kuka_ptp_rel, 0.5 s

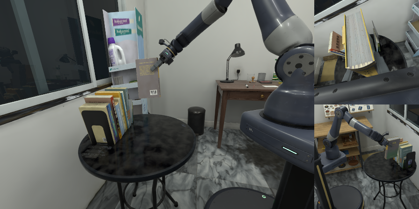R joints 69 39 78 -123 -48 102, 398 -494 331, 73 -16 -67, -36 -92 -17, 39. Torso joints 501. Base. Camera 589 306 390, -24 -92 -31, -96 26 -4

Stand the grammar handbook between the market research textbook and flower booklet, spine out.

PTP_REL {A1 -4.74, A2 -1.15, A3 -3.16, A4 -4.72, A5 8.82, A6 4.13}
GRIP(24.6)
